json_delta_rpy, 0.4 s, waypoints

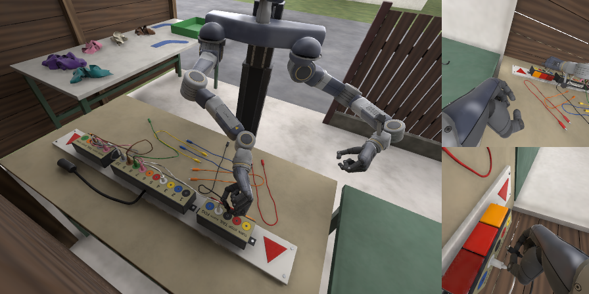R 728 85 894, 76 -46 -46, 51 86 0, 2, tips 20 34 106, 19 57 108, 6 45 62, -11 43 56, -22 42 51. L 400 425 920, 8 -82 -57, -100 -9 0, 11, tips 17 -28 106, 17 -66 108, 7 -44 74, -10 -40 66, -21 -39 60. Base. Camera 1046 135 1482, -69 -19 -70, -31 95 6

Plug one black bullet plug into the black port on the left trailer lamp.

{"right": {"position": {"x": 0.5, "y": 0.4, "z": -2.7}, "rotation": {"roll": -2.8, "pitch": -1.2, "yaw": 0.0}, "grip": 0.00, "thumb": {"thumb_x": 1.0, "thumb_y": 5.5, "thumb_z": -2.5}, "index": {"index_x": 0.9, "index_y": -5.3, "index_z": -3.3}, "middle": {"middle_x": 0.0, "middle_y": -0.8, "middle_z": 0.6}, "ring": {"ring_x": -0.2, "ring_y": 0.3, "ring_z": -0.2}, "little": {"little_x": 0.5, "little_y": -0.4, "little_z": 0.1}}, "left": {"position": {"x": 0.3, "y": 0.2, "z": -0.2}, "thumb": {"thumb_x": -0.3, "thumb_y": -0.1, "thumb_z": -0.2}, "index": {"index_x": -0.5, "index_y": -0.3, "index_z": -0.3}, "middle": {"middle_x": 0.0, "middle_y": -0.2, "middle_z": -0.2}, "ring": {"ring_x": -0.1, "ring_y": -0.2, "ring_z": 0.0}, "little": {"little_x": 0.2, "little_y": 0.1, "little_z": 0.0}}, "base": {"forward": 0.0, "left": -0.1, "turn_left": 0.0}}
